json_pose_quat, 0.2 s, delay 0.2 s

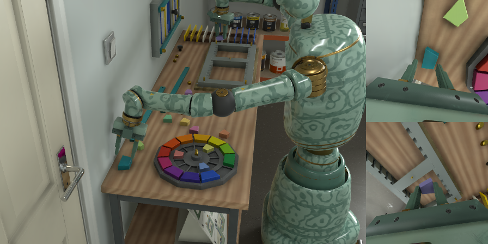R 490 -512 152, 0 -1 -100, 92 -38 0, 32. L 719 424 53, 20 18 -96, -98 -3 -21, 47. Base. Camera 276 1638 973, 16 -83 -53, -98 -19 -1
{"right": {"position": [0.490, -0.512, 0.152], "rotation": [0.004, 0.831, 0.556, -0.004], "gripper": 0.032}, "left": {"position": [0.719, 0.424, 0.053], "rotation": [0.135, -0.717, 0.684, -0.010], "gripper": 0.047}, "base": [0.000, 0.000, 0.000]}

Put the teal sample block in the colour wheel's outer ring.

{"right": {"gripper": 0.019}, "left": {"position": [0.718, 0.424, 0.046], "rotation": [0.138, -0.718, 0.682, -0.010]}}
